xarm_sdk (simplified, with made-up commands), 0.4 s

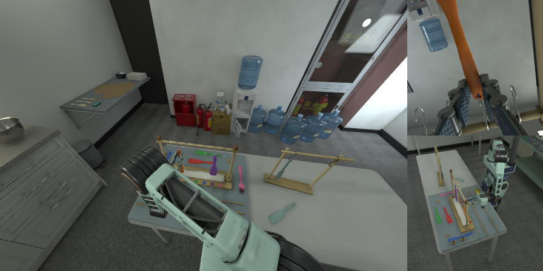R 468 379 988, 99 0 11, 0 100 0, 19. Base. Camera 2 150 1598, 73 13 -67, 17 -98 0
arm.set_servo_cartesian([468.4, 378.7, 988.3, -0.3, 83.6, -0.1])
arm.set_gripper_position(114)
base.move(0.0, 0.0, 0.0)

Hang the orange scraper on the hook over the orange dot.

arm.set_servo_cartesian([470.0, 378.4, 986.0, -0.1, 79.1, 0.3])
arm.set_gripper_position(178)
base.move(-0.1, 0.1, 0.0)
